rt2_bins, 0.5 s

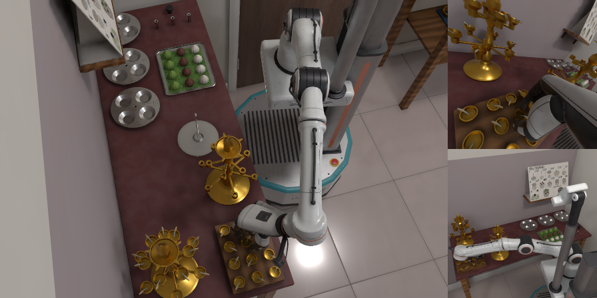R 318 705 42, 14 12 -98, 77 -64 3, 14, tips 22 41 177, 22 90 178, 9 62 92, -14 58 82, -30 58 75. Base. Camera 413 1077 1358, -3 -47 -88, -100 7 0

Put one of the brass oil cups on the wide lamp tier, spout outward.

0 122 120 152 128 127 125 255 128 124 129 127 132 129 128 129 130 128 129 129 128 127 129 128 128 128
